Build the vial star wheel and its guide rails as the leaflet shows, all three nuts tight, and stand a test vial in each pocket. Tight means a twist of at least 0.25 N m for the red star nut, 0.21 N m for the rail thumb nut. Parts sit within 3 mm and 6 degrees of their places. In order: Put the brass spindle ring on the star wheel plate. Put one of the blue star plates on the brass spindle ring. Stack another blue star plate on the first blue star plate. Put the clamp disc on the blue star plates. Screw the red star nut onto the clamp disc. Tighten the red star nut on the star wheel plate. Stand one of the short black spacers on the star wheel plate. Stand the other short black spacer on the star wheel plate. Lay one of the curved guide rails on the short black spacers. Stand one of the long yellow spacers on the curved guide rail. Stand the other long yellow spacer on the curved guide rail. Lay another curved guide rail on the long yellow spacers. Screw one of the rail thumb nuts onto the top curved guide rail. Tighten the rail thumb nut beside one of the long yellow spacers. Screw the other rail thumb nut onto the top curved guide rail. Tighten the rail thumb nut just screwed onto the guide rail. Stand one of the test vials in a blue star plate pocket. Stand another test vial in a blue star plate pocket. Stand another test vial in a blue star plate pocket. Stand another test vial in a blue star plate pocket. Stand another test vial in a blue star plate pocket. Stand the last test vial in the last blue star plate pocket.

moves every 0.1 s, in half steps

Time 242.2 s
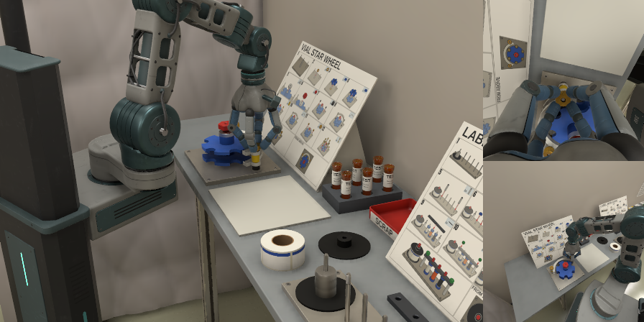C523 R506646627500600500405500532023t500479656i520500657m500521656r479500656e461547581

R500496500500608500500i476500486m500478488
R502496500500608500500
R502496500500606500500
R502496500500606500500e494506501
R502496500500608500500
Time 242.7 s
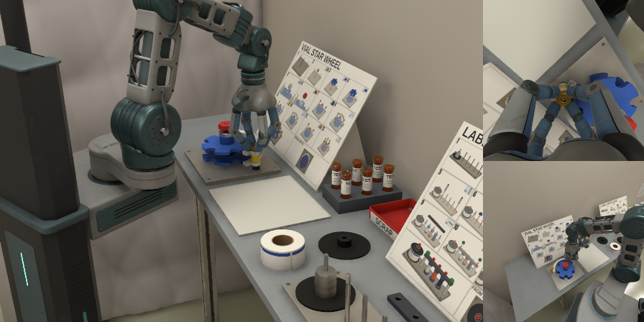C523 R506646627500600500472500596023t500479656i520500657m500521656r479500656e461547581

R500496500500608500500
R502498500500608500500
R502496500500606500500
R502496500500606500500
R502496500500608500500
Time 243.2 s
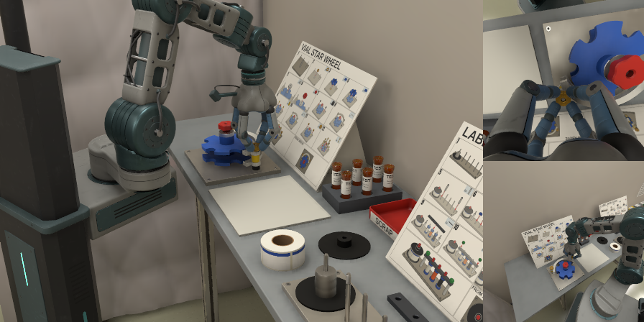C523 R506646627500600500555500583023t500479656i520500657m500521656r479500656e461548582

R500496498500604500500e492506497
R500496498500588500500
R500496498500570500500
R502496498500560500500
R500496498500558500500
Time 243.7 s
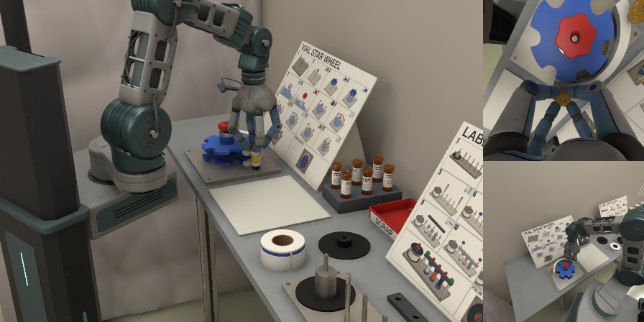C523 R506646627500600500599500515023t500479656i520500657m500521656r479500656e460548582

R500496498500558500500
R500496498500558500500
R500496498500560500500
R500496498500558500500
R500496500500544500500
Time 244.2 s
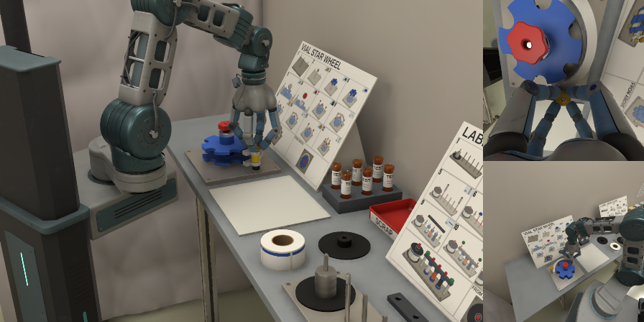C523 R506646627500600500593500464022t500479655i520500657m500520656r479500656e460548582

R500498500500530498500
R500498500500522498500
R500496500500520500500
R500498500500520500500
R500498500500520500500
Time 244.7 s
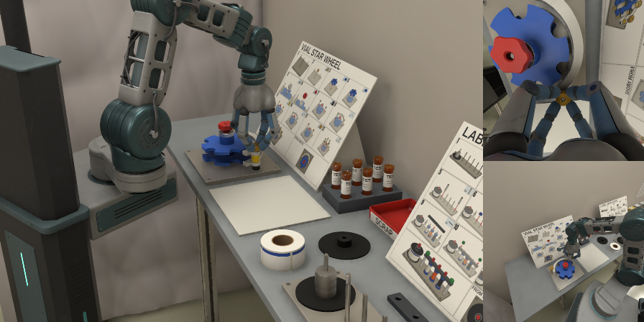C523 R506646627500600500584500446022t500479655i520500657m500520656r479500656e460548582

R500500500500498500500
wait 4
Rt500510496i480499489m500482491r519499490
Rt500504499i492500497m500493497r508500497
R500498500t500499500i501500500m500501500r499500500
Rt500497500i503500500m500503500r497500500
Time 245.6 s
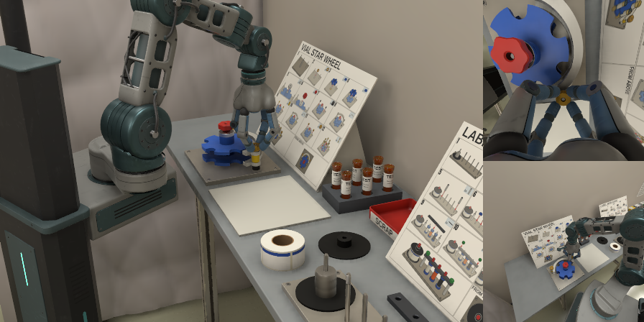C523 R506646627500600500585500447025t500478656i522500657m500522656r478500657e460548582

Rt500495500i505500500m500505500r495500500
Rt500493500i508500500m500507500r493500500
Rt500495501m500507501
Rt500496501
hold
R500498500r499500501
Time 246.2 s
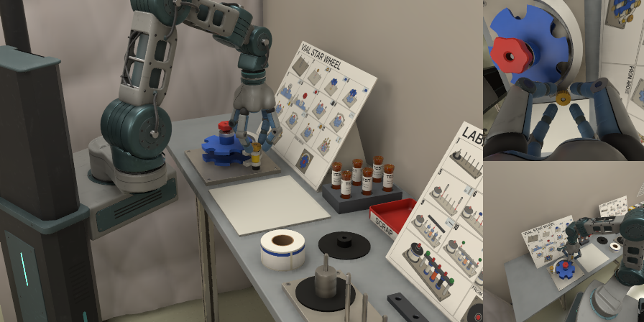C523 R506646627500600500584500446041t500470657i530500657m500530657r470500657e460548582

R500494500
R500484500
R502474498500498500500
R515466485500488500500
R529466467500474500500
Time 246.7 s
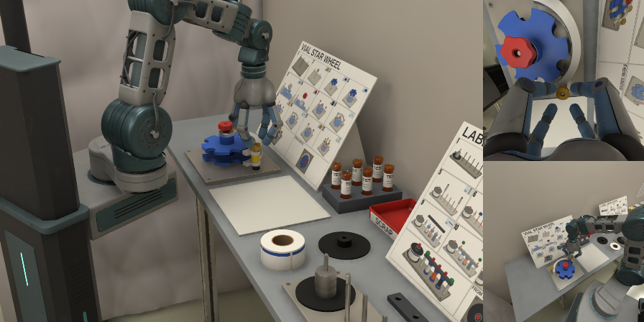C523 R507641626500600500586500449041t500470657i530500657m500530657r470500658e459548580

R551472445500450500500
R569480427500428500500
R580488416498418500500
R582494414498414500500
R582496416500414500500
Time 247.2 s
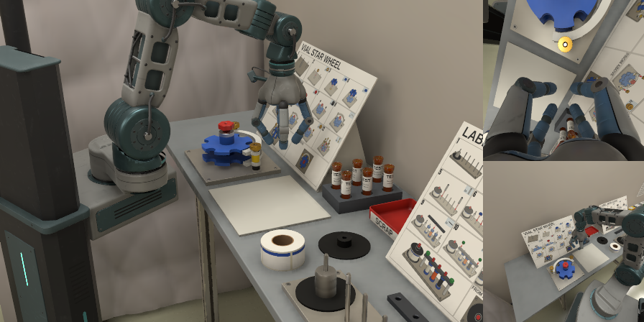C523 R524636607500600500600500508041t500470657i530500657m500530657r470500658e463548576

R582500416500414500500
R584502416498414498500e549526487
R585504418498416498500
R582506416500420498500
R583508418500426498500
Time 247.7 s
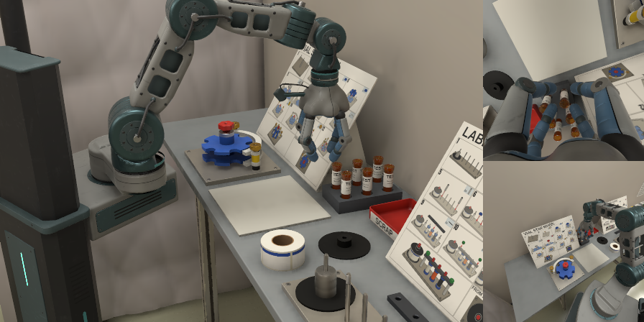C523 R546636585499600501567500574041t500470657i530500657m500530657r470500658e477554572

R562510438498450498500
R539510462498478498500
R519510484
R508508495
hold
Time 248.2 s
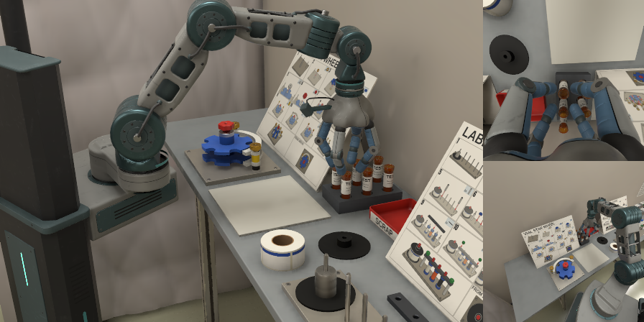C523 R555639575500600500548500588041t500470657i530500657m500530657r470500658e485558569

R500502502
hold
hold
hold
Rt500503500i497500500m500497500r503500499
R500504500t500503499i494500498m500495498r507500497
